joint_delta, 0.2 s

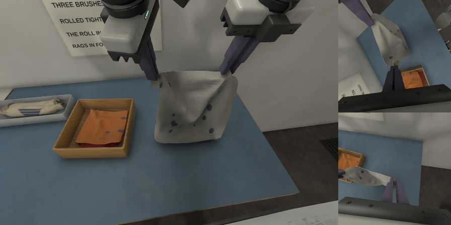R joints 106 53 -77 116 95 -100 65, 450 -220 297, 31 3 -95, -3 -100 -4, 10. L joints 111 16 -84 97 96 -87 -30, 458 -27 299, 30 -16 -94, -87 37 -34, 2. Torso joints 375. Base. Head -10 50. Camera 146 -14 519, 63 -11 -76, -18 -98 0

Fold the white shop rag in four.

R500500500500500500500497 L500500500500500500500501 E499500
